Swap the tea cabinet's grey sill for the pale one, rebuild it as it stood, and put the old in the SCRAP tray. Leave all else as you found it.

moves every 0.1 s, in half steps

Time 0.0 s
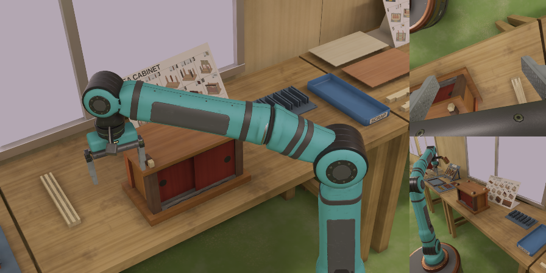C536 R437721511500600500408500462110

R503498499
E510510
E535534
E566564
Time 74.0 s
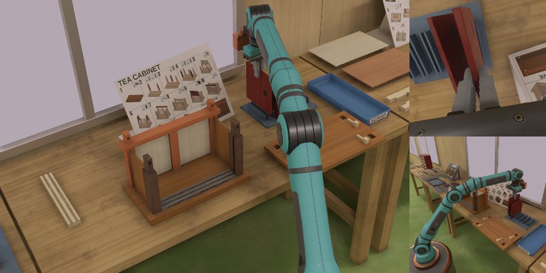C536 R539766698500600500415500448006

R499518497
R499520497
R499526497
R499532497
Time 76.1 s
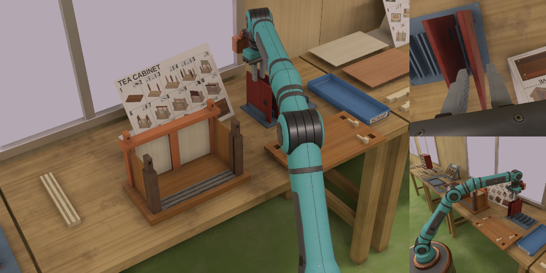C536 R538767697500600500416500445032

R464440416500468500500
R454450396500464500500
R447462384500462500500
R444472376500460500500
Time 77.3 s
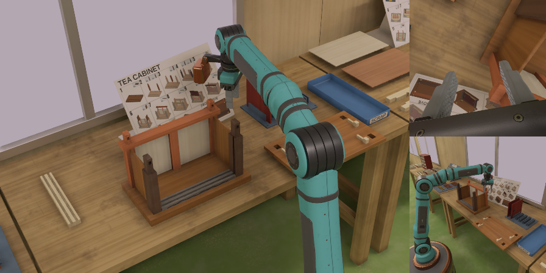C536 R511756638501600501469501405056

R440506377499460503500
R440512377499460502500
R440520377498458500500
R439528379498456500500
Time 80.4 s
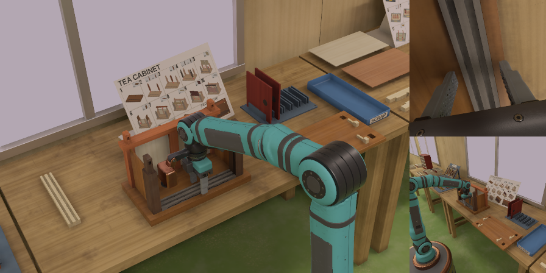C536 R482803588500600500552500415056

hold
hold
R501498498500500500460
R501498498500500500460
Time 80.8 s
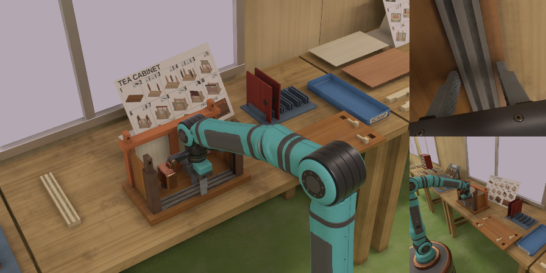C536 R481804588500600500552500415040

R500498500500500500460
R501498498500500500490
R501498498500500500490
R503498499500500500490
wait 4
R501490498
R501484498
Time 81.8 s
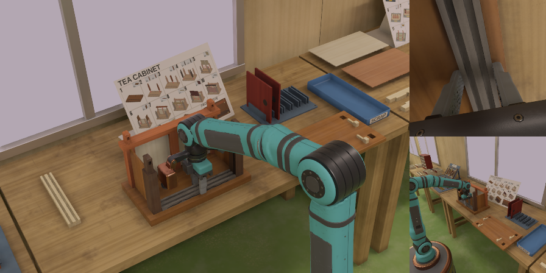C536 R482804588500600500552500415039

R502476497
R505474491
R518478474
R532486452
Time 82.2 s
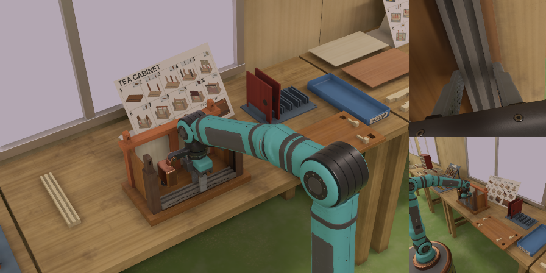C536 R482800587500600500552500415039

R545492431
R553492425
R561492439500504500500
R574490461500508500500
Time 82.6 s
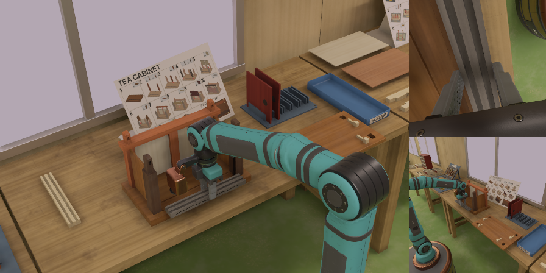C536 R491799575500600500552500415039

R595488486500514500500
R617484499500518500500
R632482506500518500500
R638480509501518498500
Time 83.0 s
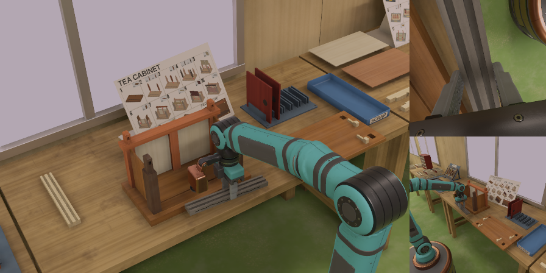C536 R509797574499600500544500410039

R640480515501520498500
R639482524501522498500
R634482537501524498500
R630484552499526497500
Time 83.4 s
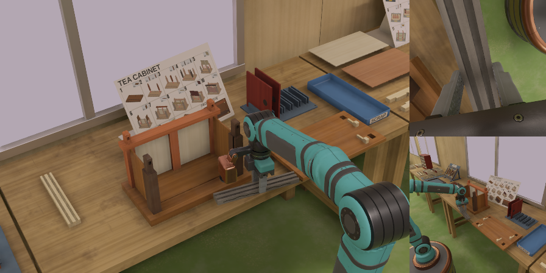C536 R532794578499600500533500406039

R623484568499526496500
R616486579501528496500
R609488588501530496500
R604488594502532498500
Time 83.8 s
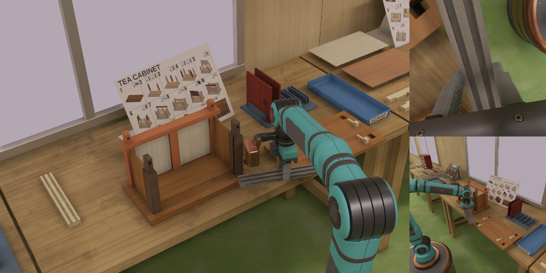C536 R552792590499600500517500401039

R598488602500532498500
R594490606500532498500
R588490610500532498500
R585492614502532498500
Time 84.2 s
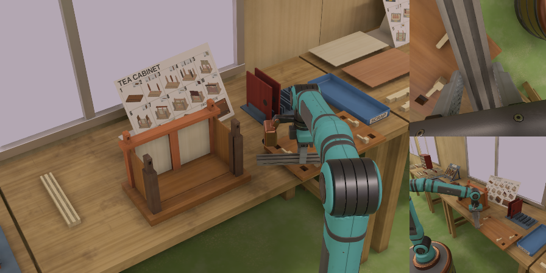C536 R566791605500600499500499400039

R581490616502532498500
R579492618502532498500
R577492620500532500500
R577494619500532500500
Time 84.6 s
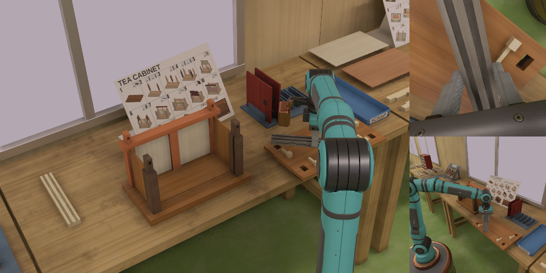C536 R582789628500600499478499402039

R576494618502532500500
R576494618501532498500
R573494619501532497500
R571496620501532497500
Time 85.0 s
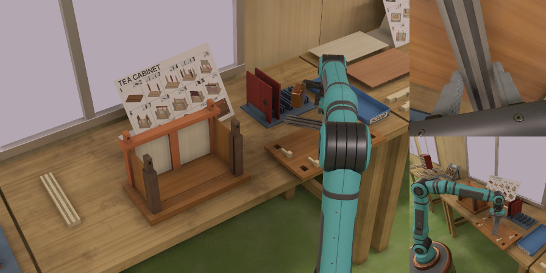C536 R595789648500600499460499408039

R570498620502532499500
R570498619502532499500
R569500619502532499500
R566502621502532499500
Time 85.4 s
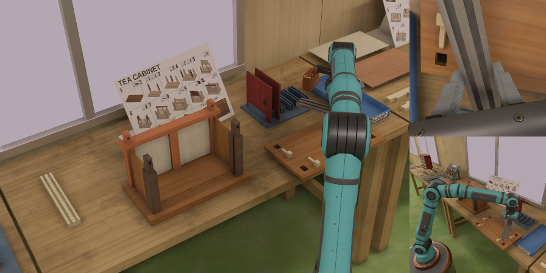C536 R607789669500600500443499418039

R563506622502532499500
R561508622502532499500
R560512623502532499500
R561516621500534500500
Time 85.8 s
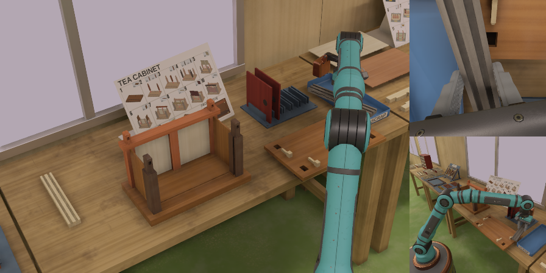C536 R618790691500600500428500430039

R559520618500532500500
R556526610500530500500
R542524586501524498500
R529518560501516498500
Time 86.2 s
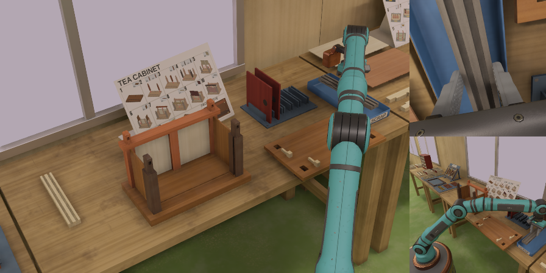C536 R628795710500600499417499445039

R515508529501508498500
hold
R502498501
hold
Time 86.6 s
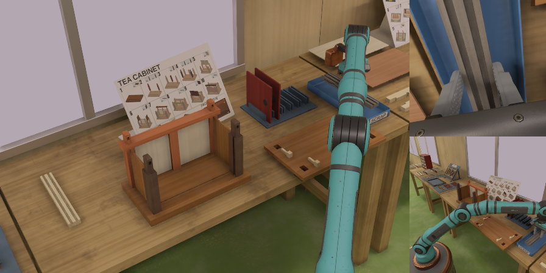C536 R630797714500600500415500448039

hold
R498508499
R497520498
R497538498
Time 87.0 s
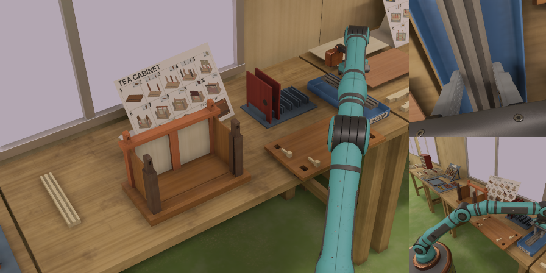C536 R630798714500600499415500448039

R497548498
R497546498
R497536498
R498518499
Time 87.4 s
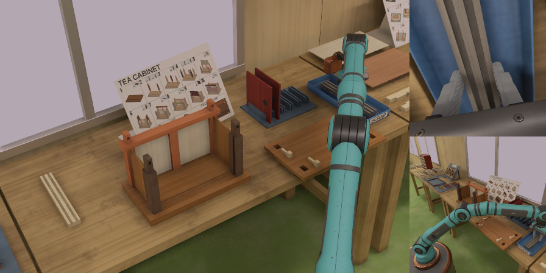C536 R630807714500600499415500448039

R499506497
hold
R499498497502500501515
R499498497500500500500
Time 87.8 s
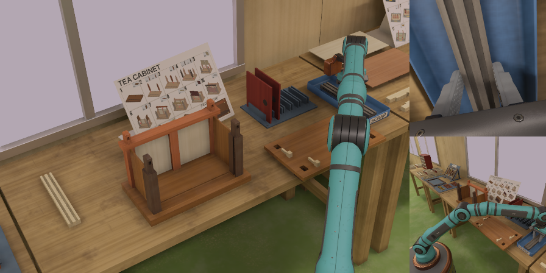C536 R630808715500600500415500448039

hold
hold
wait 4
R498494496
hold
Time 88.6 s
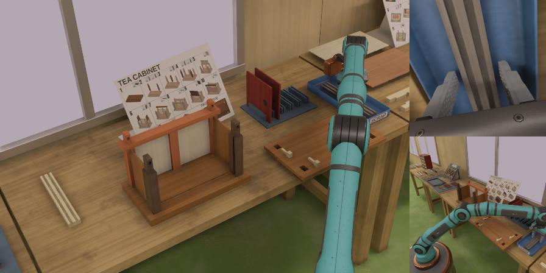C536 R630808715500600500415500448054

hold
R497480498
R495462497
R488440493
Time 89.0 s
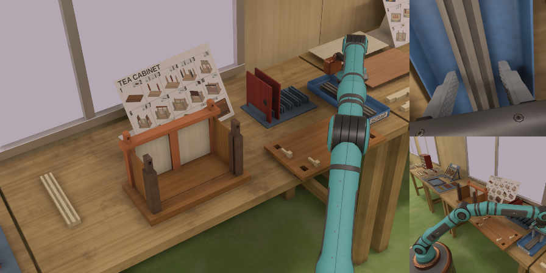C536 R629806714500600499415500448054

R479428485
R459432475502500501500
R438438467
R415442455
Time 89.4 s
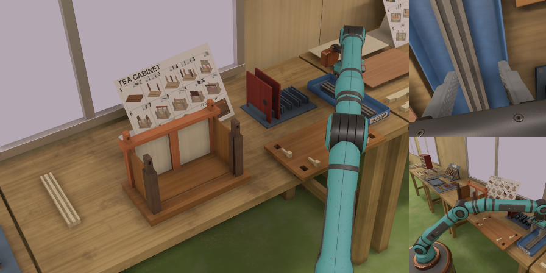C536 R624795711500600500415500448054

R399438447
R388438441
R384438441502500501500
R384440441
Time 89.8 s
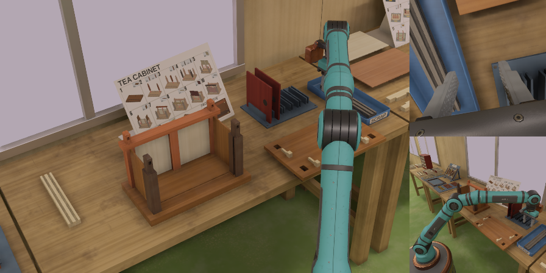C536 R605785702500600501415500448054

R384440441
R382440440
R382442440
R380446439
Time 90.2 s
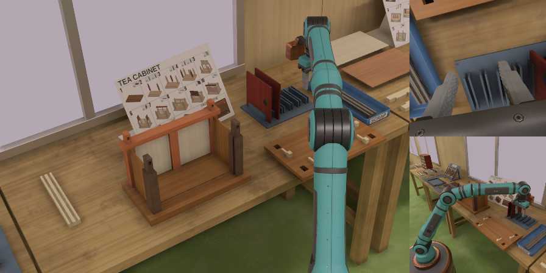C536 R586775692500600501415500448054

R379450440502500501500
R378454439
R375458440
R372462441
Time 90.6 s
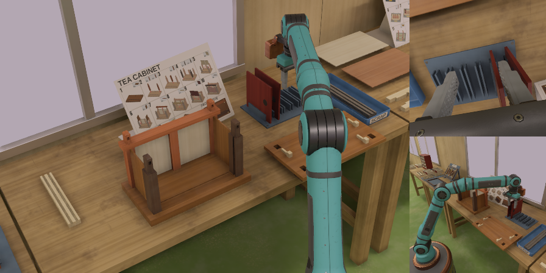C536 R567768684500600502415501448054

R372468441501500503500
R374472442
R372474441
R371478442
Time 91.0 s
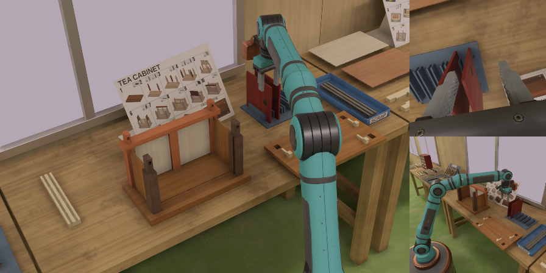C536 R543763673499600502415500448054

R368480443502500501500
R370484444
R370486444
R368490443
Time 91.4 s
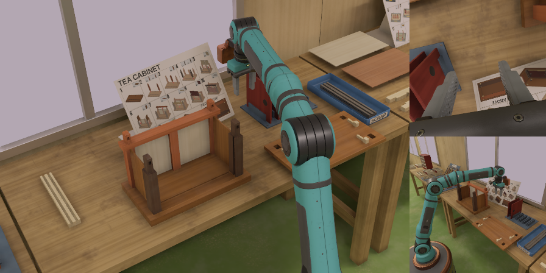C536 R523761665499600503415501448054

R368494443501500503500
R368496443
R370496444
R370498444
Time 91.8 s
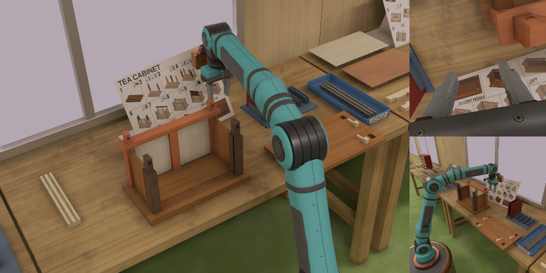C536 R501760655498600503415500448054

R370502444502500501500
R370504444
R371506443
R371508443501500503500
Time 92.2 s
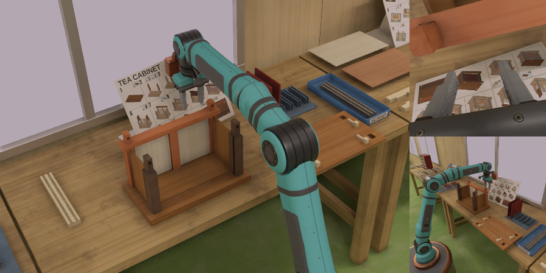C536 R475761645498600504415501448054

R371510443
R374512442501500503500
R374516442501500503500
R375520440
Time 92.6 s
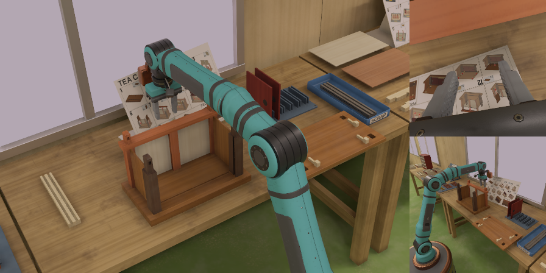C536 R453763635498600505415501448054

R376522439501500503500
R379526438
R380530436
R381534437502500501500
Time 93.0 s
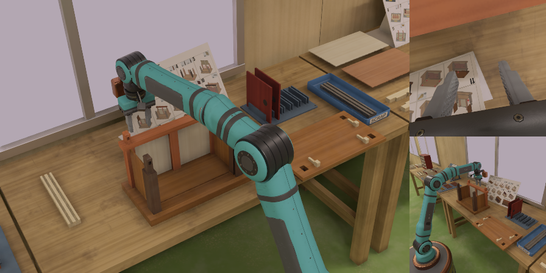C536 R431768625497600505415500448054

R382536436
R385540435
R386544433501500503500
R390548431
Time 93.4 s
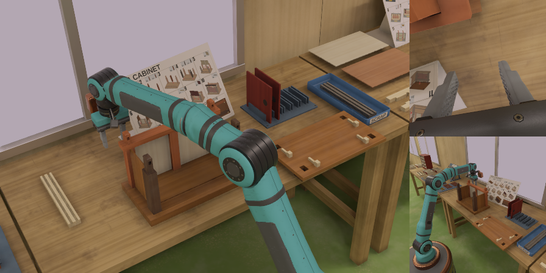C536 R411775614497600506415501448054

R393554430
R394556431
R393558433
R394558431
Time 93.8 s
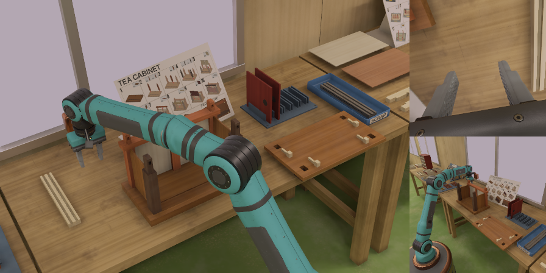C536 R394784604497600507414501448054

R394556431501500503500
R398554433
R405552438
R425542450502498501500
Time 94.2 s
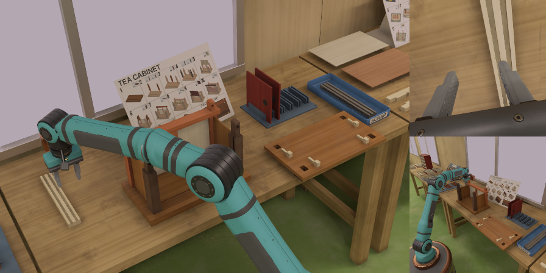C536 R374795591496600507414500448054

R446530465
R472514481
hold
hold
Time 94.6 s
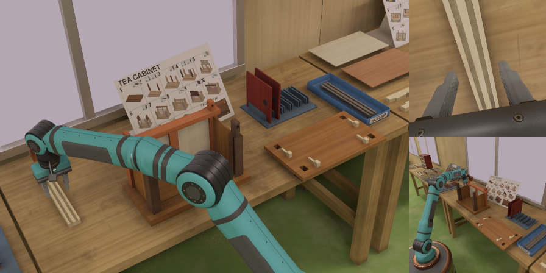C536 R367800586496600508415501448054

hold
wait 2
R506496499
R507496500
hold
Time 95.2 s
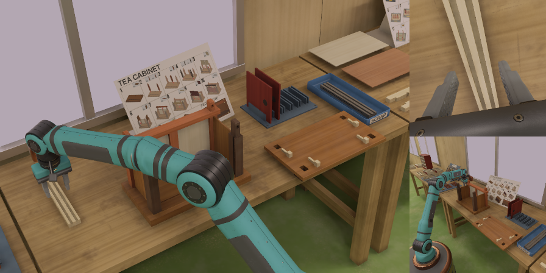C536 R367800586496600508415500448054

hold
hold
R503506499
R503514499
R503530499
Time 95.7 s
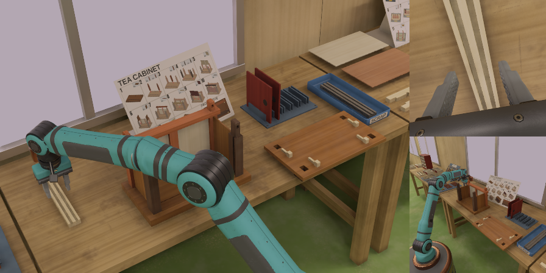C536 R367801586496600508415500448054

R501540498
R500538500
R501528498
R503514499
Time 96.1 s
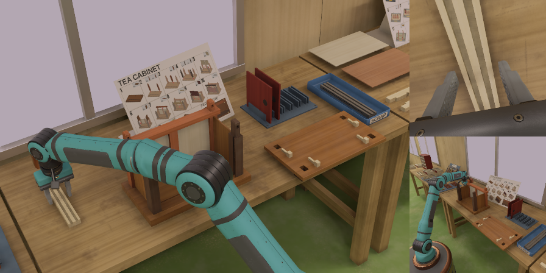C536 R367808586496600507415501448054

hold
hold
R503496499499500502460
R501496498499500502460
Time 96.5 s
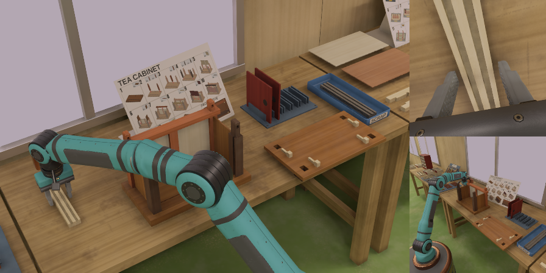C536 R367809586496600508415500448054

R503496499500500500460
R503496499500500500490
R503496499500500500490
R503496499500500500490
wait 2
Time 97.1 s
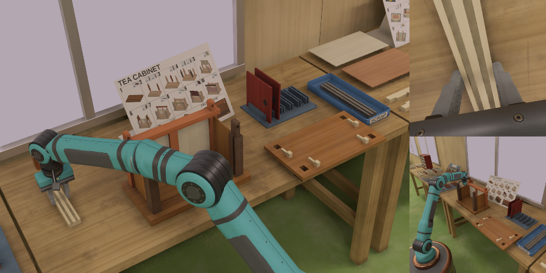C536 R367809587496600507415500447039

R501496498
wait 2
R503482499
R507466497
R519456488500494500500
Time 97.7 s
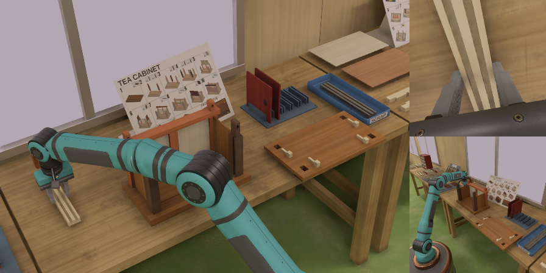C536 R367806586496600507415500447039

R535456474500488500500
R561462455500478500500
R583466439500470500500
R602468428500464500500
